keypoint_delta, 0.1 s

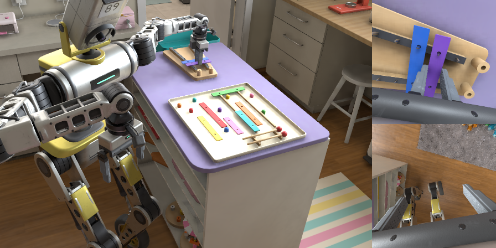R -150 701 800, 0 100 0, -62 0 -78, 110. L 81 886 1808, 0 100 2, 40 2 -92, 25. Base. Camera 1719, 1 58 82, 100 -2 0

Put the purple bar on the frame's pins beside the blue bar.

L505504489482501541502498495 B500500500
